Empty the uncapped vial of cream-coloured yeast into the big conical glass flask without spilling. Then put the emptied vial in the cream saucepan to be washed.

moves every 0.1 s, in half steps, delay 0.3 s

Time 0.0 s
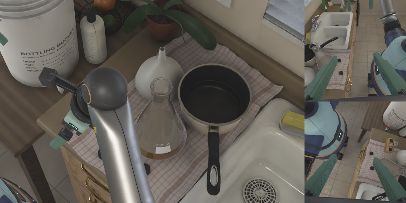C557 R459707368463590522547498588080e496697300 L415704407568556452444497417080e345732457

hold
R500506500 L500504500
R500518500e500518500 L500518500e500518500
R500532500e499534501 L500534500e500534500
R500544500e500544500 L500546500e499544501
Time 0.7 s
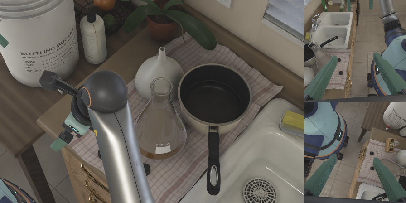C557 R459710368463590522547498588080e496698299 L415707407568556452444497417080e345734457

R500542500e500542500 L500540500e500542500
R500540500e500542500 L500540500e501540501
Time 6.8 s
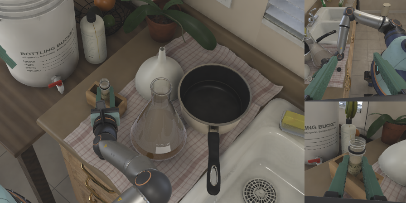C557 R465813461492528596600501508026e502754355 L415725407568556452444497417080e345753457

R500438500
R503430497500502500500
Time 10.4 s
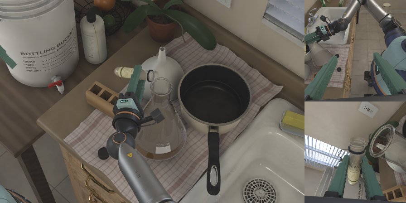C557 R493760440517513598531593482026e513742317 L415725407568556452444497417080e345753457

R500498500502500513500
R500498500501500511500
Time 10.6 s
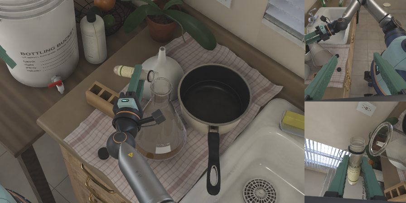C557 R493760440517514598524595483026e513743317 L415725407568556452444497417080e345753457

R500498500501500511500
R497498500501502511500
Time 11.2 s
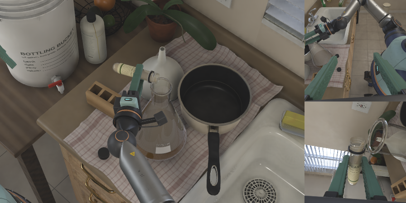C557 R493759440516515597510598483026e514743317 L415725407568556452444497417080e345753457

R500498500501500511500
R501498499501500511500
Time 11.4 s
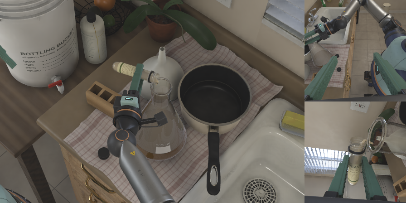C557 R493759440516516597506598483026e514744317 L415725407568556452444497417080e345753457

R501498499501500511500
R500498500501500511500
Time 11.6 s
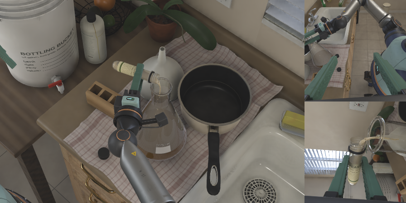C557 R493759440515516598501599484026e514744316 L415725407568556452444497417080e345753457

R500496500501500511500
R501496499501500511500
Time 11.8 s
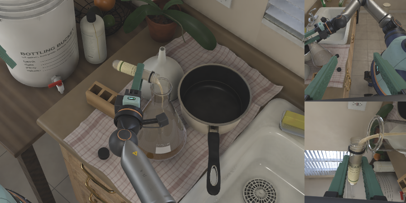C557 R493758440514516598498599484026e514744316 L415725407568556452444497417080e345753457

R501496499501500511500
R503496500502500513500
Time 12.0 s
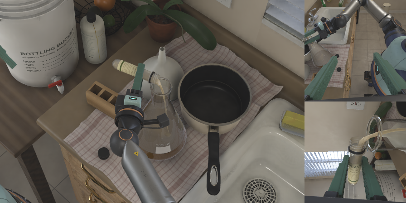C557 R493758440513517598492598484026e514745316 L415725407568556452444497417080e345753457

R503494500502500513500
R501494499502498513500
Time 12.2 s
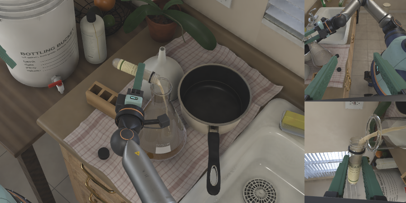C557 R493758440513517598489598484026e514745315 L415725407568556452444497417080e345753457

R501494499501498514500
R504494498501500520500
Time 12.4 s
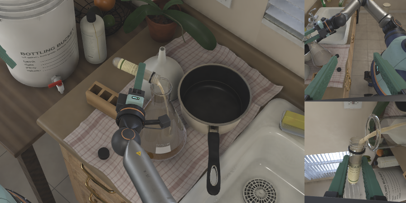C557 R493757440512517598483597485026e515745315 L415725407568556452444497417080e345753457

R504490498503498524500
R505490497501496528500e499496486
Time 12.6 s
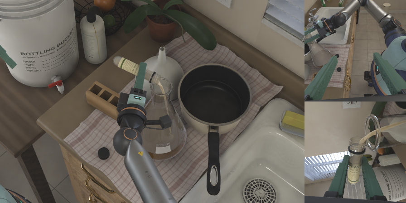C557 R493757440511517598478597485026e515746315 L415725407568556452444497417080e345753457

R507490495503496530500
R508490494503496530500
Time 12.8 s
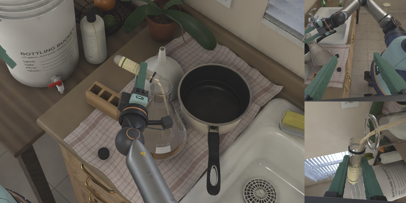C557 R494756440509518598472595486026e515746314 L415725407568556452444497417080e345753457

R511490494502496531500
R510490495503494530500
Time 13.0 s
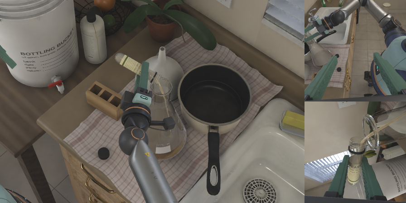C557 R494755440506518598462591486026e515746313 L415725407568556452444497417080e345753457

R508492497503494524500
R508494497502496518500
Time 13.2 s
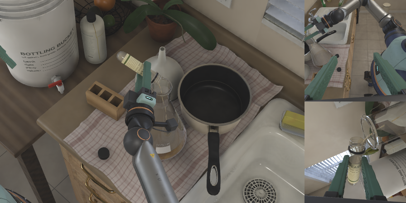C557 R495754439503517598452586486026e515746311 L415725407568556452444497417080e345753457

R504496498502498510500
hold
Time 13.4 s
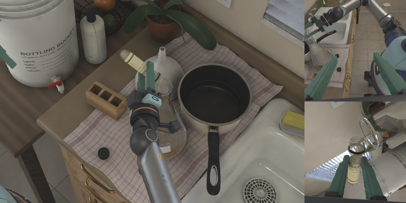C557 R496753438498516599442580486026e515747309 L415725407568556452444497417080e345753457

hold
hold
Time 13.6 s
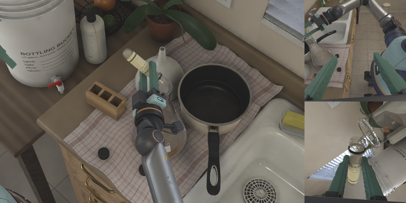C557 R497752438496515599436576485026e515746308 L415725407568556452444497417080e345753457

hold
hold
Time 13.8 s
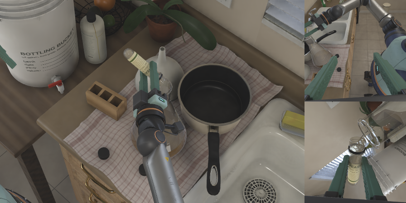C557 R497752438495515599435575485026e515747308 L415725407568556452444497417080e345753457

hold
hold
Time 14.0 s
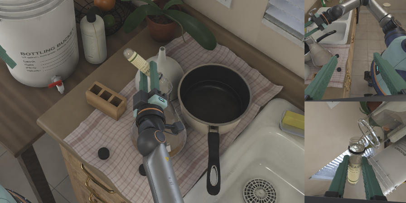C557 R497752438495515599435575486026e515747308 L415725407568556452444497417080e345753457

hold
hold
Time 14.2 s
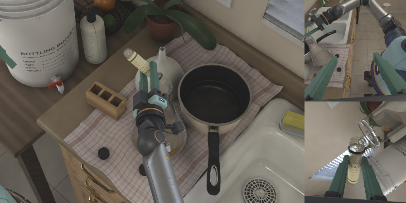C557 R497752438495515599436575486026e515747308 L415725407568556452444497417080e345753457

hold
hold
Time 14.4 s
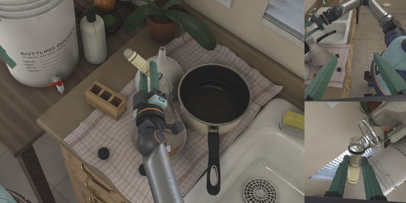C557 R497752438495515599436575486026e515747308 L415725407568556452444497417080e345753457

R497502500498502493500
R494504500498502485500
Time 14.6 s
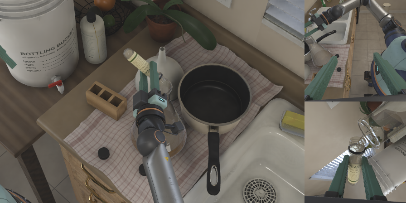C557 R497752438495515599436575485026e515747308 L415725407568556452444497417080e345753457

R494504500497502476500
R495502503497502470500
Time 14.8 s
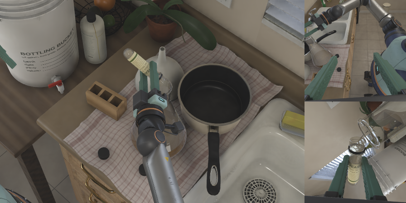C557 R497752438495515599436575485026e515747308 L415725407568556452444497417080e345753457

R495500503495504466500
R497500503492506464500
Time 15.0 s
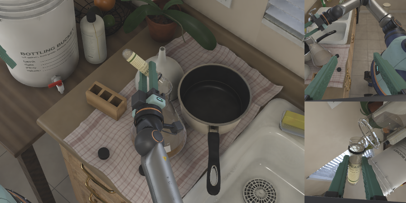C557 R497752438497516599440579485026e515746309 L415725407568556452444497417080e345753457

R500496506490506464500
R505492507487506467500
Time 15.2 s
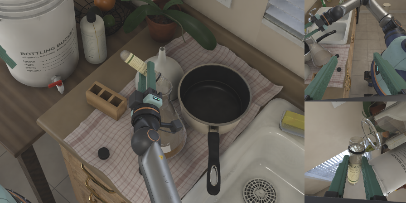C557 R497753438499517599446583485026e515745309 L415725407568556452444497417080e345753457

R515490508483508468500e472444513
R527490508480510471500e465440515
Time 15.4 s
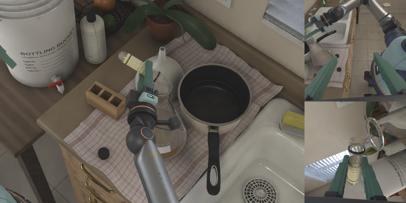C557 R496753439504520598461590484026e514743311 L415725407568556452444497417080e345753457

R539494511477508471500
R552500511475508474500
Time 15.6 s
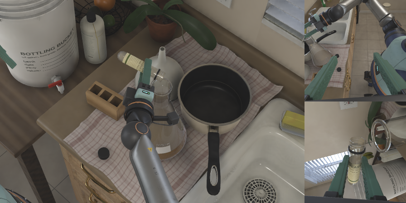C557 R496752439509523597473594480026e512738312 L415725407568556452444497417080e345753457

R566506514473508476500
R576514514470506476500
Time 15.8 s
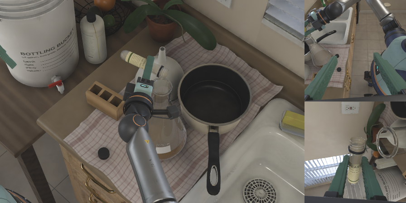C557 R499751440515529594483595474026e508732314 L415725407568556452444497417080e345753457

R581524514470506476500
R587534514471504479500
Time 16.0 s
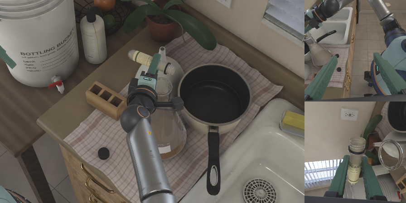C557 R505751442521536591491593465026e505727316 L415725407568556452444497417080e345753457

R593542514469504478500
R593548514470504476500
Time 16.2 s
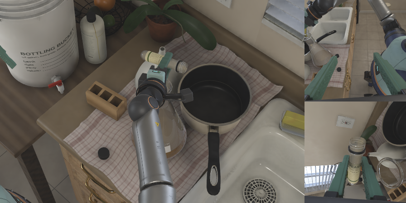C557 R511752443526542587497590457026e503725320 L415725407568556452444497417080e345753457

R591554512470504476500e497524557
R593560511469502478500e496530561
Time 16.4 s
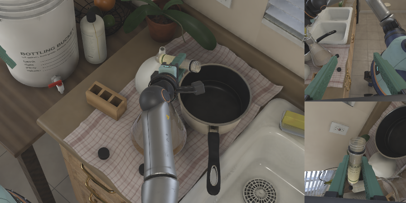C557 R522756445532551580505583445026e503727325 L415725407568556452444497417080e345753457

R590566511469502478500e493540561
R583570510470502476500e491546564
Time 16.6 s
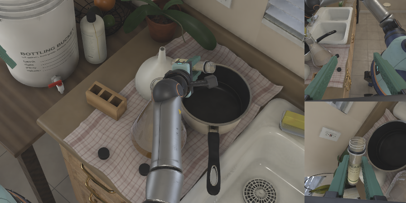C557 R532761447537557573511576436026e503730331 L415725407568556452444497417080e345753457

R573574506472502477500e489548560
R557570503473502479500e490550553
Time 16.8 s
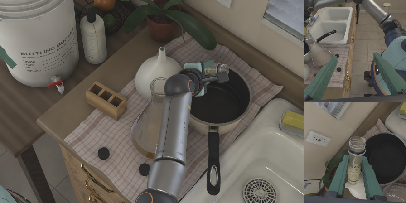C557 R543767448543562566517566427026e503733338 L415725407568556452444497417080e345753457

R537562501478502483500e494548540
R518548500484502488500e492532527
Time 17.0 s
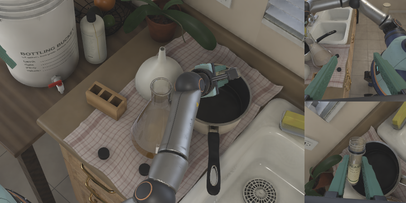C557 R552775449548565559522556420026e502738345 L415725407568556452444497417080e345753457

R508526500
R503508500497500497500
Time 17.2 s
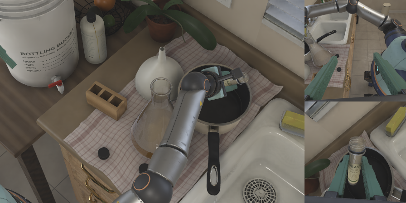C557 R558783449554567551525546415026e501744351 L415725407568556452444497417080e345753457

hold
hold
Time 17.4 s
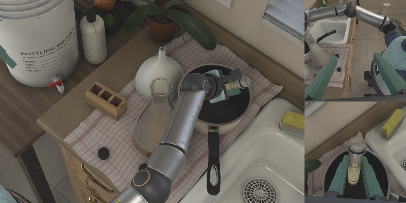C557 R560789449557568547526539412026e500748354 L415725407568556452444497417080e345753457

hold
hold
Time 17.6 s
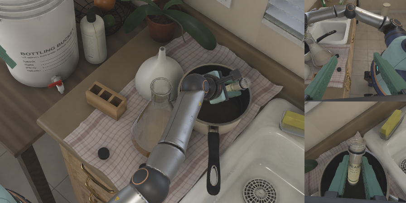C557 R561790449558568546527538411026e500749355 L415725407568556452444497417080e345753457

hold
hold
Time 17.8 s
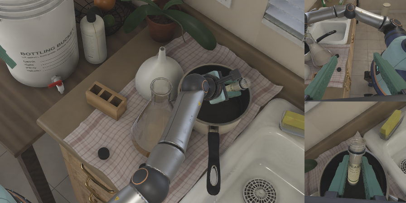C557 R561790449558568546527537411026e500749355 L415725407568556452444497417080e345753457

hold
hold
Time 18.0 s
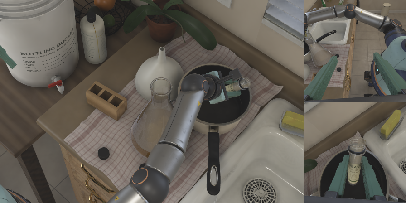C557 R561790449558568546527537411026e500749355 L415725407568556452444497417080e345753457

hold
hold
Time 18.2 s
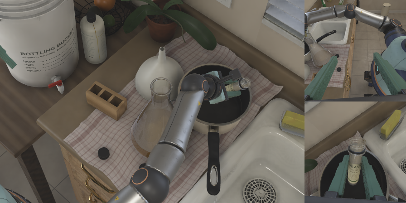C557 R561790449558568546527537411026e500749355 L415725407568556452444497417080e345753457

hold
hold
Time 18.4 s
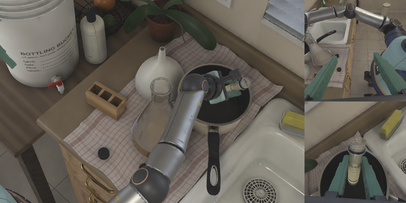C557 R561790449558568546527537411026e500749355 L415725407568556452444497417080e345753457

hold
hold
